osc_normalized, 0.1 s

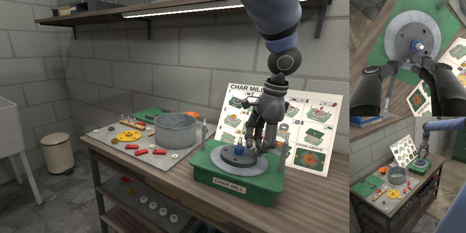R 902 -518 135, 1 12 -99, 65 75 10, 20, tips 0 -22 177, 15 21 179, -15 20 178. Base. Camera 351 -758 433, 61 71 -35, 76 -65 1

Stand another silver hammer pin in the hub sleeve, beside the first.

[-0.002, 0.022, 0.051, -0.006, 0.002, 0.000, 0.74, 0.000, 0.000, 0.000, 0.000, 0.000, 0.000, 0.000, 0.000, 0.000, 0.000, 0.000, 0.000]
